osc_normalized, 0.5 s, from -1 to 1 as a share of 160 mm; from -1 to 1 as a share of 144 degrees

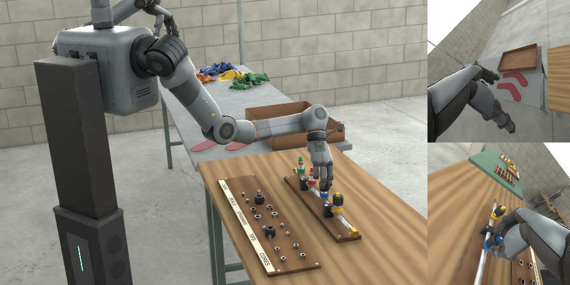R 432 -542 103, -1 0 -100, -81 -59 1, 27, tips 16 23 124, 25 68 124, 6 66 125, -13 40 66. L 560 230 530, 0 0 -100, -100 0 0, 96, tips 17 13 122, 29 -106 123, 6 -107 125, -18 -107 121. Base. Camera -1036 -1279 841, 73 59 -34, 61 -79 -7

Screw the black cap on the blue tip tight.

[0.000, 0.000, 0.000, 0.000, 0.000, 0.000, 0.82, 0.012, 0.137, -0.037, -0.008, -0.052, -0.012, 0.000, -0.066, -0.024, 0.002, -0.001, -0.014, 0.000, 0.000, 0.000, 0.000, 0.000, 0.000, -1.00, 0.000, 0.000, 0.000, 0.000, 0.000, 0.000, 0.000, 0.000, 0.000, 0.000, 0.000, 0.000, 0.000, 0.000, 0.000]
